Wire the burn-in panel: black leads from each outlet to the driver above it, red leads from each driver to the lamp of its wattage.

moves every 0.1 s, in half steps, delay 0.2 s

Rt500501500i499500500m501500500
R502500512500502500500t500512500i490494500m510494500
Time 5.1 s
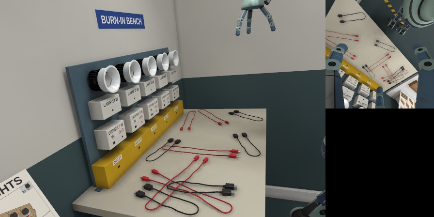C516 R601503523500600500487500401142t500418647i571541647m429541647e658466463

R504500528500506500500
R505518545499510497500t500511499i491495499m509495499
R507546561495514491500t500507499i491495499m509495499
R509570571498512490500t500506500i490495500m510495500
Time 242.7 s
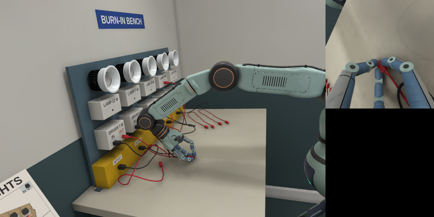C516 R516623481566575499425566501010t500487646i513504646m487504645e551539464

R502500501t500507497i489498495m510498496
R502490501i488497494m511497495
R502474501t500508496i486496493m512496494
R500456500t500506497i485495493m514495493
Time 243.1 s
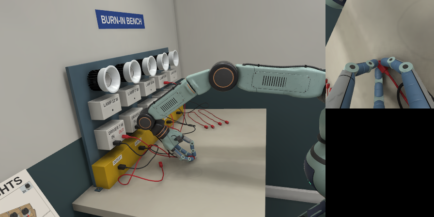C516 R516623481566575499425566501009t500489645i513504646m487504646e551538464

R501444498t500506497i485495492
R501442498t500507497i484494491m516494492
R500462500t500507496i482493490m517493491
Rt500508496i481493489m518493490
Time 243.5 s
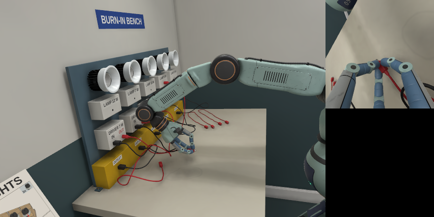C516 R516613481566576499424566501007t500491644i512504646m487504646e552532464

Rt500509495i480492488m519492489
Ri479492487m520492488
R500500500t500510495i478491487m521491488
Rt500510494i477490486m522490486
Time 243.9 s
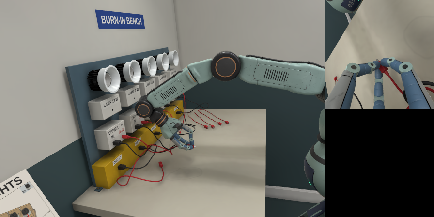C516 R516610481566575499425566501006t500493643i512504646m488504646e553529464

R500510500t500511494i476490485m523490486
R500534500t500512493i475489483m524489484
R500550500m525489484
R497550501t500513492i473488481m526488482
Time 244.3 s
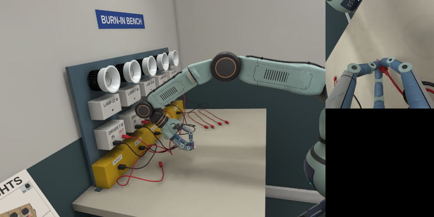C516 R516612481566575499425566501005t500494643i512503646m488504646e553530464

R500540500
R500528500t500514491i472487479m527487480
R500516500t500512492i474488481m525488482
Rt500502497i485495490m514495491
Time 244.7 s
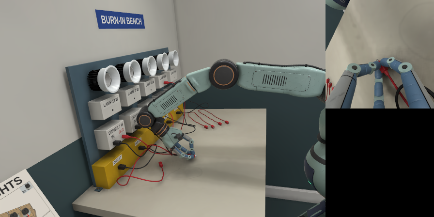C516 R516621481566575499425566501005t500494643i512503646m488504646e551536464

Rt500489502i501504498m499504498
Rt500484504i507508501m493508501
Rt500483504i508509501m492509501
R500500500t500490503i508508502m493507502
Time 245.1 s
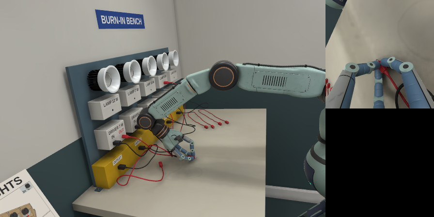C516 R516623481566575499425566501010t500489643i513504645m486505645e551538464

Rt500497501i507507501m493506502
Rt500501500m494506502
R500502500i506507502
R500496500m495507503
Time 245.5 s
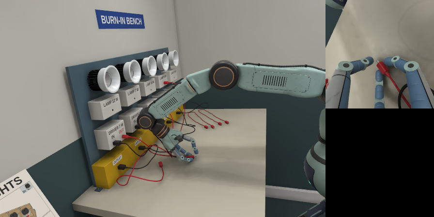C516 R516622481566575499425566501027t500476647i519509645m482509645e551538464

R498496499
R494498500i503505502m496505502
R491502501t500505500i498499501m503499501
R494506500i496498500m505497500
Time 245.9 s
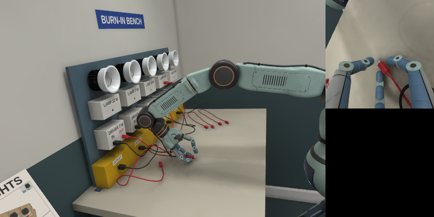C516 R516621481566575499425566501033t500477647i522513646m479512647e551537464

R498508499t500505500i495497500
R500508500t500505500i495498500m506497499
R502508501t500505500i495499500m505498500
R502508501t500505500i496499500m505499500
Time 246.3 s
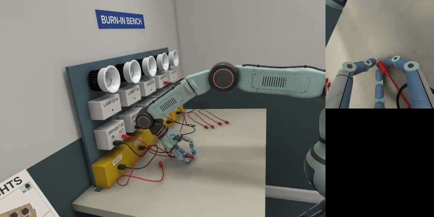C516 R515622481566575499425566501022t500483647i519509646m483509647e550539464

R500510500t500505500i496500501m504499501
R500510500t500501500i500502501m500502501
R500510500t500507497i493499498m508498497
Rt500508496i492499497
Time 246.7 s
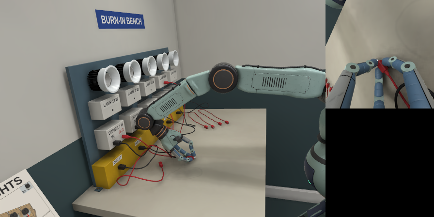C516 R515623481566575499425566501012t500487647i515505646m487504646e550540464

R502510501
hold
R502506501
R502498501
R500484500
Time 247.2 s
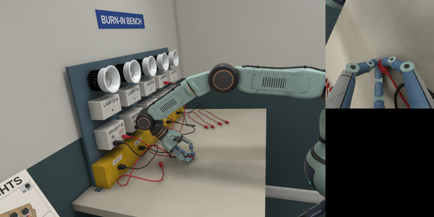C516 R515623481566575499425566501011t500487647i514504645m488504646e550540464

R500466500t500507497i491498496m509497496
R500450500t500506498i490497496m510496495
R500442500t500506497i489496494m511495494
R500450500t500506497i488495494m513495493
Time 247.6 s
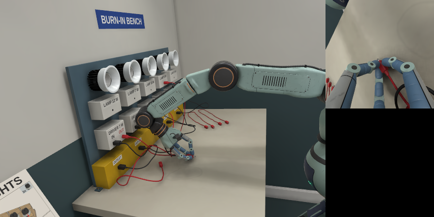C516 R515619481566575499425566501008t500492645i514506646m488505646e551537464

R500472500t500507496i487494493m514494492
Rt500507496i486494493m515493492
Rt500508496i485493492m516493491
Rt500509495i484492491m516492490
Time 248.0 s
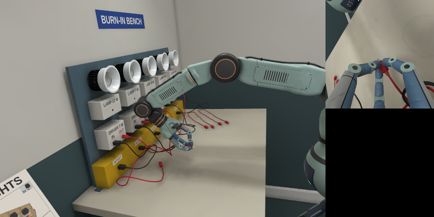C516 R515610481566575499425566501007t500493645i514506646m488505646e553531464

R499492493i483492490m517492490
R493474480501496503500t500510495i482491490m518491489
R488468456500490504500t500510494i481491489m519491488
R487480427497482503500t500511494i480490488m520490487
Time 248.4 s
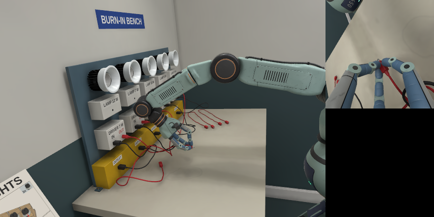C516 R515609481566575499425566501006t500494644i513506646m489505646e553531463

R486496420496470500500t500512493i479490487m521490486
R486510431496450500500i478489486m522489485
R488514447494436500500t500513492i477489485m523489484
R488506462494430500500t500514491i476488484m524488483
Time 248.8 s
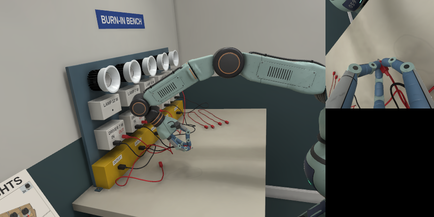C516 R512605468564577508424564489005t500494644i513506646m489504646e552526454

R486498472494428498500
R485492479495428496500
R484486482496430494500
R483482484497428492500
